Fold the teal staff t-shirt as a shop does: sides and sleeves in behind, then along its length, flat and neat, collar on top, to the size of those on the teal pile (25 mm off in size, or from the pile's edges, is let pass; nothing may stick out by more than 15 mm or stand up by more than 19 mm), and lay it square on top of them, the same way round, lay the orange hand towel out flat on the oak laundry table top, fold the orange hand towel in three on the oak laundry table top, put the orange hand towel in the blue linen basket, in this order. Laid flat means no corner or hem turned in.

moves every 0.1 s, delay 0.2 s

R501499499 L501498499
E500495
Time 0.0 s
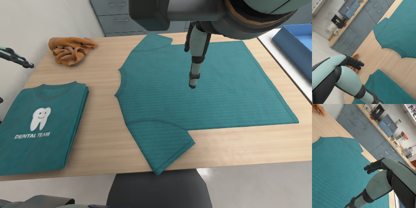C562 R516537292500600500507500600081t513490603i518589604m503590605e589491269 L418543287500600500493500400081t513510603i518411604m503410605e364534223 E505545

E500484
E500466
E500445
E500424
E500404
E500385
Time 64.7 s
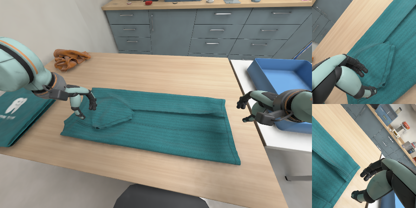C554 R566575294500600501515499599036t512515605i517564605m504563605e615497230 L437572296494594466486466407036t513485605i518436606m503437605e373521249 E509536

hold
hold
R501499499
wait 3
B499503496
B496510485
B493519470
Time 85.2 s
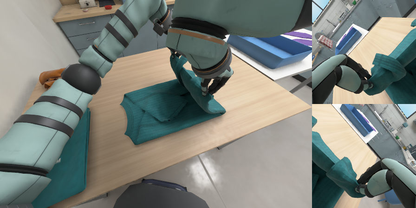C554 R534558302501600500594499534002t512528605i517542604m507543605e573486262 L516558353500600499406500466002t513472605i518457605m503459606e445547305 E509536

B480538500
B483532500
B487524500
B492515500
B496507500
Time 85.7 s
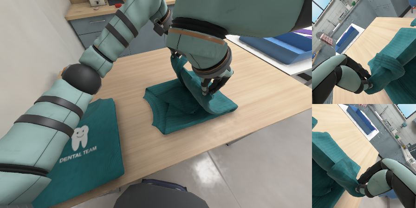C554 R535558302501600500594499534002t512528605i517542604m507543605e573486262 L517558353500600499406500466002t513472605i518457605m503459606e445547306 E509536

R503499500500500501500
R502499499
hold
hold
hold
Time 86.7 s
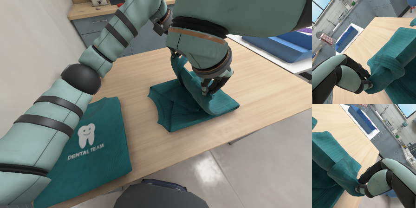C554 R534558302500600500594500534002t512528605i517542604m507543605e573486262 L516558353500600499406500466002t513472605i518457605m503459606e444547305 E509536

hold
hold
R498503499 L497502498
R494507498 L494507497
R490512497 L490513497
R488517497 L487516497
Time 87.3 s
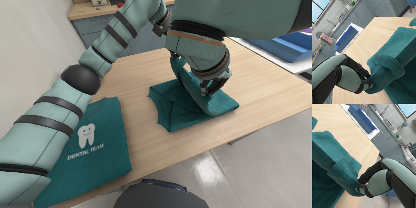C554 R533559302500600500594500534002t512528605i517542604m507543605e572486262 L516559353500600500406500466002t513472605i518457605m503459606e443547305 E509536

R488519496 L487518496
R488519496 L488519496
R489518496 L488518495
R489519496 L489518495
R490519495 L489519495
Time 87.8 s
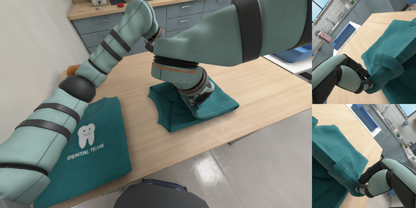C554 R527569300500600500594500534002t512528605i517542604m507543605e567491268 L509569351500600500406500466002t513472605i518457605m503459606e436555304 E509536

R490519495 L490519495
R490520495 L490519496
R491520496 L490519496
R491519496 L491520495
R491519496 L492519495
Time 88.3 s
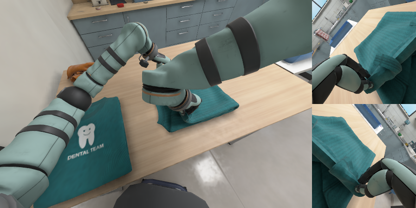C554 R521581298500600500594500534002t512528605i517542604m507543605e560498274 L503581349500600500406500466002t513472605i518457605m503459606e429564302 E509536

R493515496 L494515497
R496510497 L496510498
R499504498 L498504498
hold
hold
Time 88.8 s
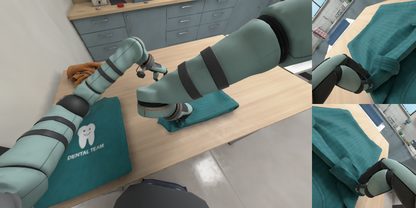C554 R518590297500600500594500534002t512528605i517542604m507543605e555505279 L500590348500600499406500466002t513472605i518457605m503459606e424570299 E509536

hold
L500498499501500500500
R501499499501501500500
hold
R501498499500500500500
hold
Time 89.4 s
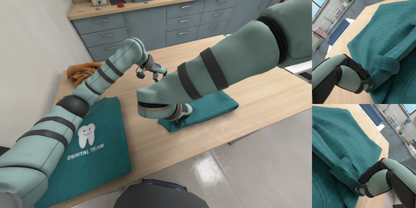C554 R518590297500600500594500533002t512528605i517542604m507543605e555505279 L499590348500600500406500466002t513472605i518457605m503459606e424571298 E509536

hold
hold
R500500499t504529487i500487494m497492496 L501499498t503470486i498516492m501508495
R500501499t502511495i501503499m497504499 L501500498t501488495i499499499m500494499
R500501499t501489500i501518502m499520502 L500501499t500510500i500481501m499475502
R499501499t501480500i502522501m500526501 L499501499t500520500i500477500m499474500
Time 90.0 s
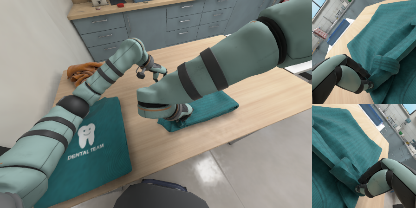C554 R518590297500600500594500534002t512528605i516542604m505543605e555505279 L500590348500600500406500466002t513472605i518457605m505458606e424571298 E509536

Rt500475500i501524500m500524499 Lt500524500i500478499m499477498
R500499499500500501500t500485500i501515500m499513499 Lt500516500i500485499m500489498
R500499498t500495500i500507500m499504500 L499498498499500501500t500505499i500493499
R498499498500500501500 L498499498499500502500i500498500m500499500
R495499497499500503500t500501500m500499500 L496499497499500503500t500499500
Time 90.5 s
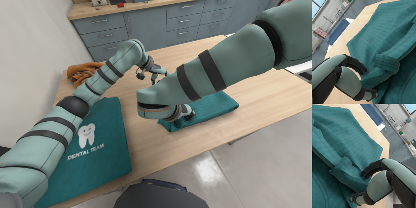C554 R517591297500600500594500534049t513508604i518570605m504570605e554506279 L499591348500600500406500466049t513492605i518431605m504430605e423571298 E509536

R494500496499500504500 L494499496499500503500m500501500
R493500496499500504500 L492499496499500503500
R491500496498500504500 L491500496499500504500
R491499496498500504500 L491499495499500505500
R491499496499500505500 L491499495498500505500
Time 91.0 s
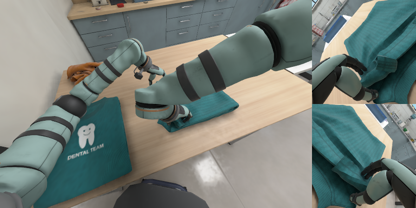C554 R513592296494600498594506534048t513509604i518570605m503570605e555507280 L495592346495600498406494466049t513491604i518430605m504430605e422570298 E509536

R490499495499500506500 L490499495498500505500
R489499495498500506500 L489498495498500506500
R488498495498500506500 L488497495498501507500
R488497494498500507500 L487497495498500507500m499500501
R489497494497500507500 L488497495497500507500
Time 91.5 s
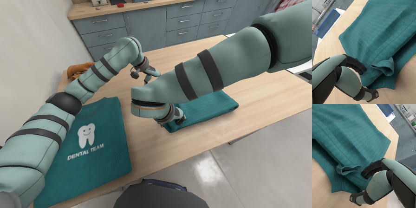C554 R507592294484599495593517533048t513509604i518570605m503570605e556509281 L489592344484599494407483467049t513491604i518430605m504430605e419567298 E509536

R490497495497500507500 L490496495497500507500
R493496497498500506500 L494495496498500505500
R497495498 L497494498499500503500
R500492499501500499500 L500491499500500500500m501500499
R502488499502500496500 L502488499502500496500
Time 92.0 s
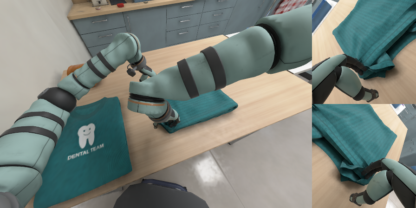C554 R501590291473596490590529532048t513509604i518570605m503570605e558511282 L483590342474596490410472468049t513491604i518430605m503430606e417562299 E509536

R504484500502500494500 L504484500503500494500
R506482501502500494500 L506481501502500494500e503501501
R508482501502500495500 L508481501502500494500
R509482501502500495500 L509482501502500495500
R508485501501500496500 L508485501501500496500
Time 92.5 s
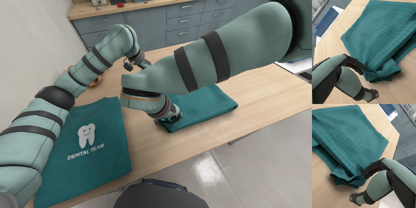C554 R504583292481598494592520533048t513509604i518570605m503570605e556505279 L486583343482598493408480467049t513491604i518430605m504430605e417560299 E509536

R506489501501500497500 L506489501
R504494500 L503494500501500499500
hold
hold
L501498499
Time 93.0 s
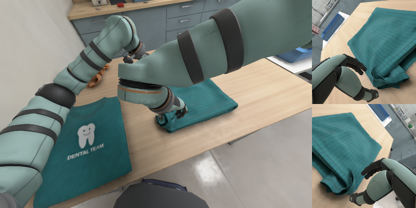C554 R507578293487599495593514533048t513509604i518570605m503570605e556500276 L488578344487599495407486467049t513491604i518430605m504430605e418559300 E509536

hold
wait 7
B502496500
B508484500
B516470500
R507500501 B521460501
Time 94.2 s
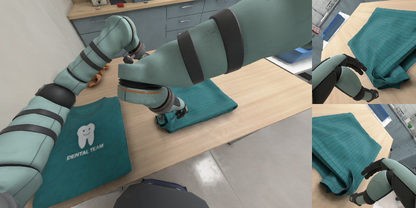C554 R507578293487599496593513533048t513509604i518570605m503570605e556500276 L489578344487599496407487467049t513491604i518430605m504430605e419559300 E509536

B523456500
B522457500
L496497497 B519465500
B512477500
hold
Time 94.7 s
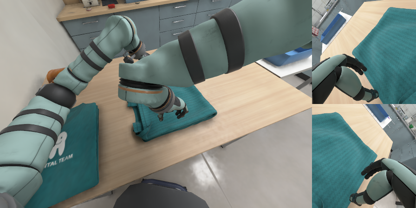C554 R507578293486599495593515533048t513509604i518570605m503570605e555500275 L488578344486599495407485467049t513491604i518430605m504430605e417559300 E509536

hold
hold
hold
hold
hold
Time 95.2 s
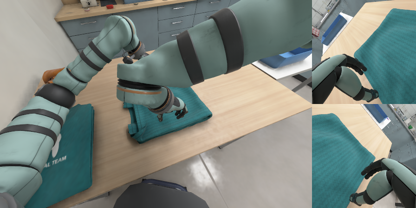C554 R507578293487599496593514533048t513509604i518570605m503570605e557500276 L489578344487599496407486467049t513491604i518430605m504430605e419559300 E509536

hold
hold
hold
hold
R507499502 L507499500
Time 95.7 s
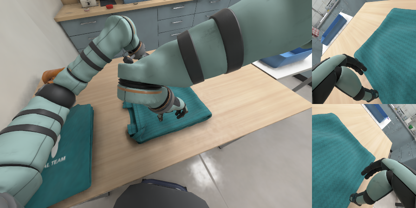C554 R507578293487599496593514533048t513509604i518570605m503570605e556500276 L488578344487599495407486467049t513491604i518430605m504430605e418559300 E509536

R513499506 L515498502
R521499509500500499500 L523498504501500499500
R526499511501500498500 L528499505501500498500
R528500512 L529500506
R527500512501500499500 L529500506501500499500
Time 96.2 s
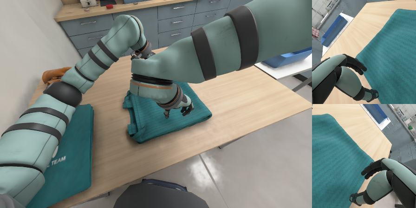C554 R513578297488599496593513533048t513509604i518570605m503570605e560500276 L496578345488599496407487467049t513491604i518430605m504430605e423559302 E509536

R527500511500500498500 L529500506501500498500
R527501511500500498500 L528500506501500498500
R526502510501500498500 L527501506501500498500
R526502509 L527502507
R526504508 L526504507
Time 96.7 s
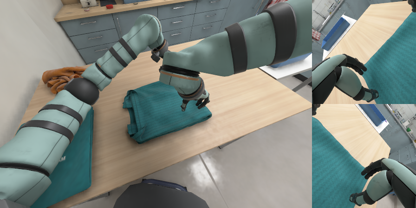C554 R528579304490599496594510533048t513509604i518570605m503570605e571499274 L512579350490599496406490467049t513491604i518430605m504430605e438558304 E509536

R526507508 L525506507
R525510508 L524510507
R523513507 L523513507
R518512505 L518512505
R512507503 L512508502
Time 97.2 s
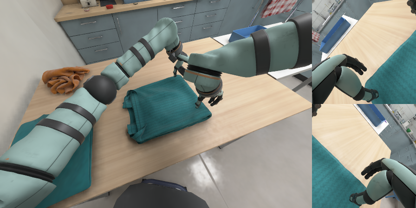C554 R542584309491600497594510534048t513509604i518570605m503570605e580501272 L526584355491600496406490467049t513491604i518430605m504430605e453555303 E509536

R505503501 L505503500
L500499499501500499500
hold
hold
hold
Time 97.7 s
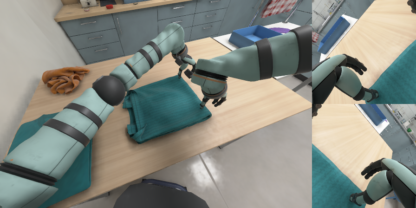C554 R547587311491600497594509534048t513509604i518570605m503570605e584504272 L531587356492600497406491467049t513491604i518430605m504430605e461555302 E509536

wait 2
R497500498 L495499497
R494501496 L492501495500500501500
R493503496500500501500 L491503495500499502500
R493505496499500502500 L491504495499499502500
R495506496 L493505496
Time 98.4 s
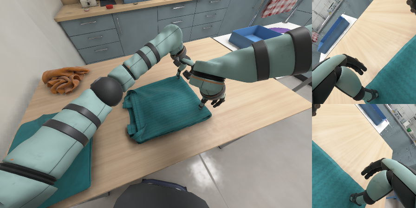C554 R546588310491600497594509534048t513509604i518570605m503570605e583504272 L529588356491600497406490467049t513491604i518430605m504430605e459556302 E509536

R498506498500500501500 L495506497500500501500
R499507499 L497507497500500501500
R499508499 L498508497
R499507499 L499508498
R500505499 L499507499
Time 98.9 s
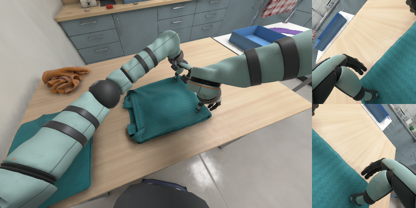C554 R544593309489599496594512533048t513509604i518570605m503570605e583507274 L526592354488599496407488466049t513491604i518430605m504430605e455559302 E509536

R500503499
hold
hold
hold
hold
hold
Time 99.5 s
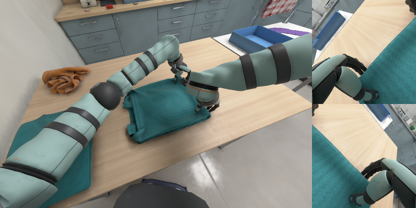C554 R544595309489599496593512534048t513509604i518570605m503570605e582509275 L526595354488599496407488466049t513491604i518430605m504430605e455561302 E509536

R499499499 L499500498
R499500499 L499501498
R499502499 L499502499
R500502499 L499502499t500499500
R500501499 L498502498
R499501499 L498502498
R499501499 L499502499
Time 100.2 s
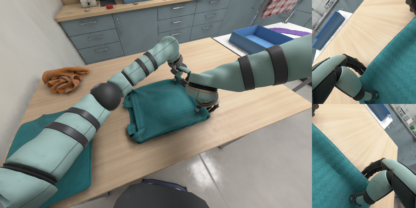C554 R544596309489599496593512533048t513509604i518570605m503570605e582509276 L526596354488599496407488466049t513491604i518430605m504430605e455562302 E509536

hold
Ri500499500
R500502499
Rt500499500 Lt501500500
Ri500499500m500501500
hold
Li500501501
hold
Ri500498500
Li501500500
Lt501500501
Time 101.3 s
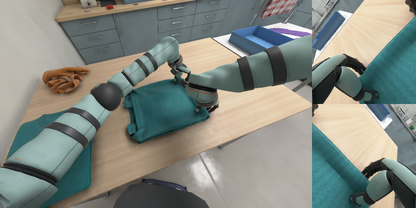C554 R544596310489599497594511533049t513509604i518570605m503570605e582510277 L526596355489599496407488466048t512491604i517431606m504430605e455562302 E509536

hold
R499501499
Rt500505500i500495500m500496500 Lt501496500i500504500m500504500
Ri500494500m500495500 Li500505500
Rt500505500i500495500 Lt500497500m500505501
Rt500505500i500495500m500495500 Lt500496500i500505500m500505501
Ri500495500m500495500 Li500505500m500505500
Rt500505500i500495500m500495500 Li500505500m500506500
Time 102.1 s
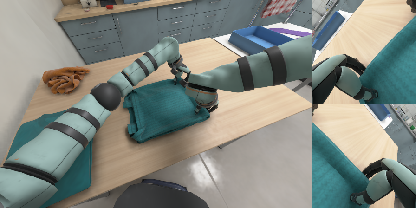C554 R543596309489599497594512533042t513511604i518566605m503565605e582510276 L526596355489599496407488466044t512490605i518434605m504434605e456562302 E509536

Ri500495500m500495500 Lt501495500i500505500m500506500
Rt500505500i500496500m500495500 Li500506500m500505500
Rt500505500i500496500m500495500 Li500506500m500506500
R501501500t500501500i500496500m500495500 Li500506500m500506500
Ri500496500m500495500 Lt500494500i500506500m500506500
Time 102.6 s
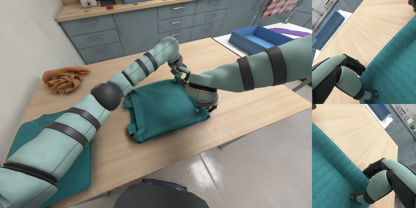C554 R543596309488599496593512533034t513511605i518559605m504558605e582510276 L526596355488599496407488466035t512489605i518441606m504442606e456562302 E509536

Ri500495500m500495500 Li500506500m500506500
R500502500i500495500m500495500 L499502499t501493500i500506500m500506500
Ri500495500m500495500 Lt501498499i500506499m500506499
R500501499i500495500m500495500 Li500507499m500507499
Ri500495500m500495500 Lm500506499
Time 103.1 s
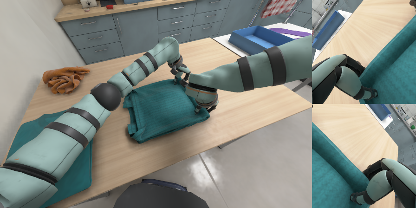C554 R543597310488599496593512533028t512510604i518552605m504550605e582510277 L526596355488599496407487466026t512489605i518449606m504450606e456562302 E509536

Ri500495500m500495500 Li500505500m500505500
Ri500495500m500495500 L499502499i500504500m500505500
R500502499i500494500m500494500 Li500505500m500505500
Rt500502500i500494499m500494499 Li500505499m500506499
Ri500493498m500494499 L499503499i500505498
